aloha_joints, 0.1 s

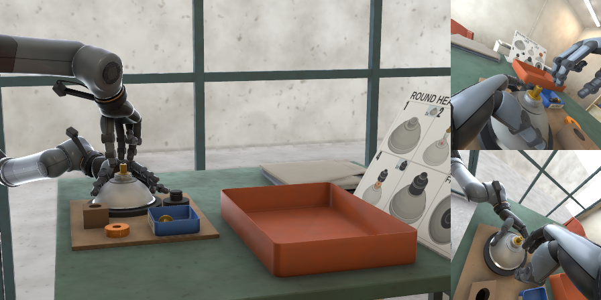R joints 75 86 -70 118 114 -50 -25, 532 -174 138, 1 1 -100, 38 92 1, 46, tips 17 16 124, 26 78 125, 6 79 125, -13 40 64. L joints 12 19 -44 110 8 -31 86, 537 -104 51, 11 -91 -40, -99 -8 -9, 96, tips 21 16 121, 31 -120 117, 6 -109 123, -22 -144 97. Torso joints 558. Base. Camera 590 -1480 388, 13 98 -18, 99 -13 -1
[0.213, 0.326, -0.772, 1.925, 0.136, -0.540, 1.496, 1.00, 0.021, 0.016, 0.121, 0.031, -0.120, 0.117, 0.006, -0.109, 0.123, -0.022, -0.144, 0.097, 1.307, 1.507, -1.214, 2.068, 1.997, -0.874, -0.434, 0.48, 0.017, 0.016, 0.124, 0.026, 0.078, 0.125, 0.006, 0.079, 0.125, -0.013, 0.040, 0.064, 0.558, 0.000, 0.000, 0.000]

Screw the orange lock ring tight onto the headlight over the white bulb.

[0.214, 0.327, -0.773, 1.915, 0.144, -0.544, 1.497, 1.00, 0.017, 0.006, 0.124, 0.031, -0.120, 0.117, 0.006, -0.096, 0.125, -0.022, -0.144, 0.097, 1.226, 1.540, -1.146, 1.923, 2.209, -1.033, -0.843, 0.73, 0.017, 0.003, 0.124, 0.028, 0.090, 0.125, 0.006, 0.090, 0.125, -0.013, 0.040, 0.066, 0.558, 0.000, 0.000, 0.000]
